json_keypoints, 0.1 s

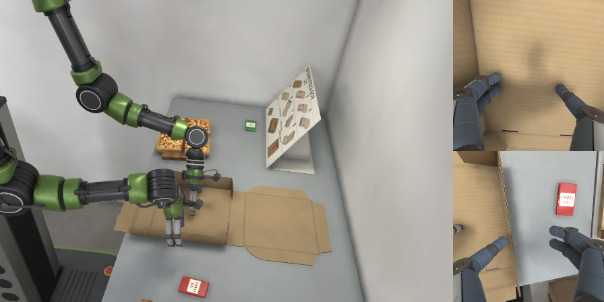R 500 -109 905, 18 -16 -97, -1 -99 16, 64, tips 0 -41 140, 12 40 141, -12 40 141. L 522 90 839, 4 1 -100, 0 -100 -1, 89, tips 0 53 145, 12 -53 147, -12 -53 146. Base. Camera 599 -809 1828, 1 77 -64, 99 6 9
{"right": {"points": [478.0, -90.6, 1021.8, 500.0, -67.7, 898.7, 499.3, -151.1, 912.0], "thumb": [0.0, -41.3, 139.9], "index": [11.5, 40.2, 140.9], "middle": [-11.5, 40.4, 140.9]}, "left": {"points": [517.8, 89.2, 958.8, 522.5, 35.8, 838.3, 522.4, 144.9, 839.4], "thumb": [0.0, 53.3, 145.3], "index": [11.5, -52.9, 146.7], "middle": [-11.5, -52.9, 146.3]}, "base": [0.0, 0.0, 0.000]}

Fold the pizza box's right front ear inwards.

{"right": {"points": [411.2, -102.5, 1027.0, 430.0, -84.2, 901.8, 429.6, -170.5, 920.3], "thumb": [0.0, -43.2, 142.4], "index": [11.5, 42.1, 143.5], "middle": [-11.5, 42.4, 143.9]}, "left": {"points": [515.7, 93.8, 946.9, 520.9, 44.1, 828.0, 521.7, 138.3, 826.0], "thumb": [0.0, 49.9, 146.3], "index": [11.5, -52.2, 145.9], "middle": [-11.5, -43.2, 149.3]}, "base": [-0.1, 0.0, 0.000]}
